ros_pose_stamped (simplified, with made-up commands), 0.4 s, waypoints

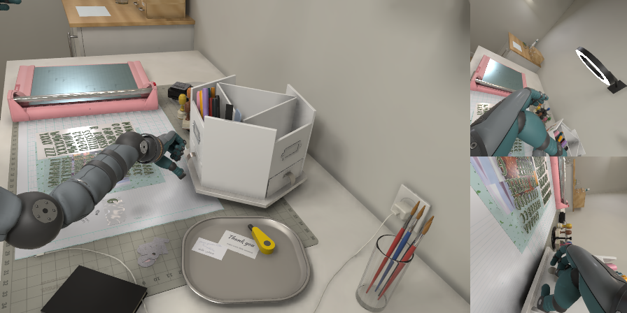R 639 -361 63, 46 -54 -71, 79 61 5, 25, tips 16 20 107, 16 75 109, 6 44 74, -10 40 66, -22 39 59. L 473 -96 471, 56 -82 -16, -81 -57 10, 96, tips 15 12 123, 21 -106 124, 4 -106 125, -13 -107 122, -28 -104 102. Camera -55 -708 619, 80 24 -55, 34 -94 9
right_pose: {position: {x: 0.6386, y: -0.3613, z: 0.0633}, orientation: {x: 0.418, y: 0.825, z: -0.147, w: 0.352}}
right_gripper: {position: 0.0249}
right_thumb: {thumb_x: 0.0162, thumb_y: 0.0195, thumb_z: 0.1068}
right_index: {index_x: 0.0160, index_y: 0.0753, index_z: 0.1087}
right_middle: {middle_x: 0.0062, middle_y: 0.0435, middle_z: 0.0740}
right_ring: {ring_x: -0.0097, ring_y: 0.0404, ring_z: 0.0655}
right_little: {little_x: -0.0216, little_y: 0.0393, little_z: 0.0591}
left_pose: {position: {x: 0.4726, y: -0.0965, z: 0.4715}, orientation: {x: 0.689, y: -0.322, z: 0.558, w: 0.331}}
left_gripper: {position: 0.0960}
left_thumb: {thumb_x: 0.0151, thumb_y: 0.0120, thumb_z: 0.1231}
left_index: {index_x: 0.0211, index_y: -0.1057, index_z: 0.1242}
left_middle: {middle_x: 0.0040, middle_y: -0.1062, middle_z: 0.1253}
left_ring: {ring_x: -0.0125, ring_y: -0.1069, ring_z: 0.1215}
left_little: {little_x: -0.0281, little_y: -0.1044, little_z: 0.1022}

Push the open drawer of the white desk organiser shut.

right_pose: {position: {x: 0.6089, y: -0.3225, z: 0.1068}, orientation: {x: 0.477, y: 0.828, z: -0.104, w: 0.277}}
right_gripper: {position: 0.0417}
right_thumb: {thumb_x: 0.0142, thumb_y: 0.0083, thumb_z: 0.1174}
right_index: {index_x: 0.0149, index_y: 0.0856, index_z: 0.1181}
right_middle: {middle_x: 0.0062, middle_y: 0.0435, middle_z: 0.0737}
right_ring: {ring_x: -0.0098, ring_y: 0.0404, ring_z: 0.0649}
right_little: {little_x: -0.0214, little_y: 0.0394, little_z: 0.0588}
left_pose: {position: {x: 0.4715, y: -0.0952, z: 0.4721}, orientation: {x: 0.689, y: -0.321, z: 0.559, w: 0.331}}
